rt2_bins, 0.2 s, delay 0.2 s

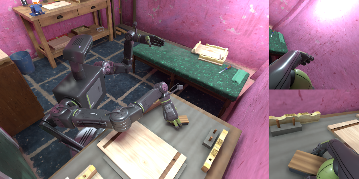R 616 21 29, 44 16 -88, 36 -93 1, 44, tips 16 16 124, 24 75 125, 7 76 124, -10 42 56, -22 42 51. L 369 460 260, 77 -63 -9, -63 -77 3, 96, tips 15 12 123, 21 -106 124, 4 -106 125, -13 -107 122, -28 -104 102. Base. Camera 545 -572 797, -23 69 -69, 95 32 1

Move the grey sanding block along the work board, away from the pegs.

0 128 128 128 128 128 128 117 128 121 128 128 133 128 128 132 128 128 128 128 128 128 128 128 128 128 128 128 128 0 128 128 128 128 128 128 128 128 128 128 128 128 128 128 128 128 128 128
